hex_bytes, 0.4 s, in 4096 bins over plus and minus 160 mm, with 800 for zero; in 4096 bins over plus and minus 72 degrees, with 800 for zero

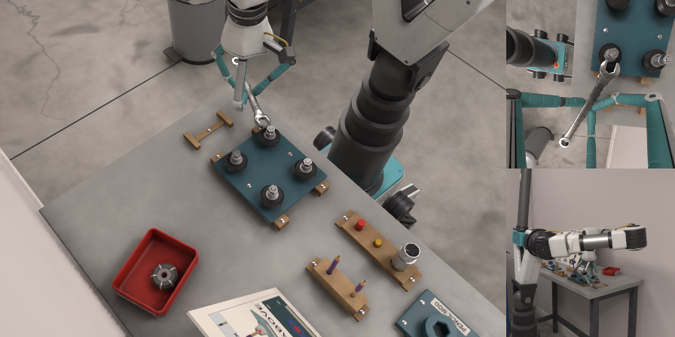R 25 675 551, 4 100 -5, -95 2 -32, 9, tips 0 -16 168, 5 6 166, -7 6 165. Camera 705, 5 86 52, 100 -6 0

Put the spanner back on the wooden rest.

84591A72E7EB7F2993FFF800800800800800800800800800
